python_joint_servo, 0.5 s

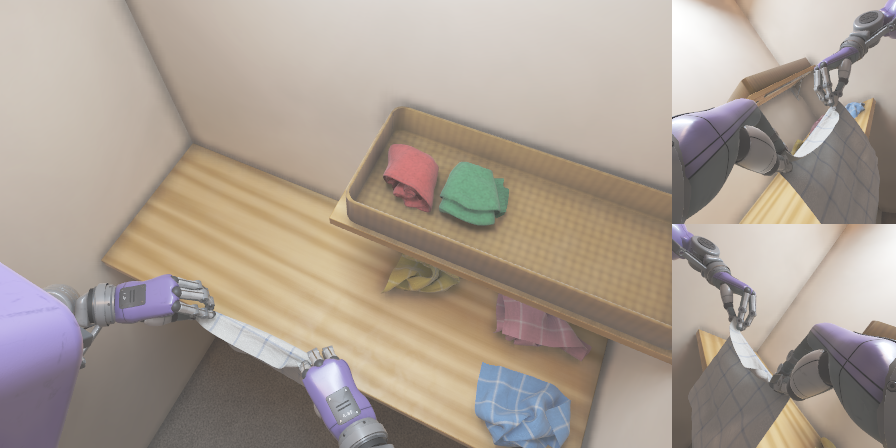R joints 1 31 -9 128 71 -41 -44, 364 -64 969, 37 49 -79, 46 64 61, 0, tips 17 44 124, 22 54 127, 5 46 124, -12 47 122. L joints -3 35 4 123 91 -46 -57, 367 137 970, 36 -50 -79, -46 64 -61, 0, tips 12 -41 125, 17 -52 126, 3 -50 125, -13 -47 122. Torso joints 505. Base. Camera 232 -213 1748, 42 26 -87, 44 -90 -5
right.servo_j([0.022, 0.537, -0.160, 2.233, 1.244, -0.716, -0.767])
right.gripper.move(0.000)
right.move_thumb(0.017, 0.044, 0.124)
right.move_index(0.022, 0.054, 0.127)
right.move_middle(0.005, 0.046, 0.124)
right.move_ring(-0.012, 0.047, 0.122)
left.servo_j([-0.053, 0.602, 0.065, 2.150, 1.582, -0.808, -1.002])
left.gripper.move(0.000)
left.move_thumb(0.012, -0.041, 0.125)
left.move_index(0.017, -0.052, 0.126)
left.move_middle(0.003, -0.050, 0.125)
left.move_ring(-0.013, -0.047, 0.122)
torso.move(0.505)
base.move(0.000, 0.000, 0.000)

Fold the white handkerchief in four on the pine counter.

right.servo_j([0.159, 0.507, -0.210, 2.094, 1.243, -0.729, -0.771])
right.gripper.move(0.001)
right.move_thumb(0.022, 0.086, 0.096)
right.move_index(0.018, 0.023, 0.110)
right.move_middle(0.005, 0.036, 0.118)
left.servo_j([0.105, 0.590, -0.018, 2.010, 1.558, -0.824, -0.993])
left.move_thumb(0.017, -0.067, 0.115)
left.move_index(0.019, -0.036, 0.120)
left.move_middle(0.004, -0.044, 0.122)
